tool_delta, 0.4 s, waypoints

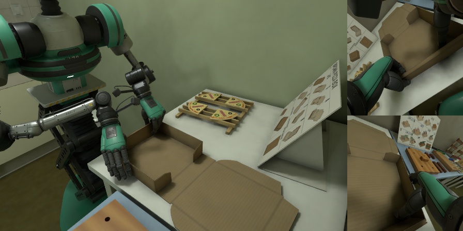R -173 496 549, 19 98 -5, 21 -9 -97, 96, tips 15 -10 122, 21 106 124, 4 106 125, -13 107 121, -28 104 102. L -107 488 726, -8 99 9, -71 -12 70, 2, tips 16 -35 124, 16 -57 123, 7 -46 60, -10 -43 56, -22 -42 51. Base. Camera 1317, -2 50 86, 100 4 0

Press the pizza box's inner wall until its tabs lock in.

R497500506498499500500t497502500i500500500m500500499r500499500l500500500 L500497514501501501498t502476491i502514494m500501503r500500500l500500500 B500500500
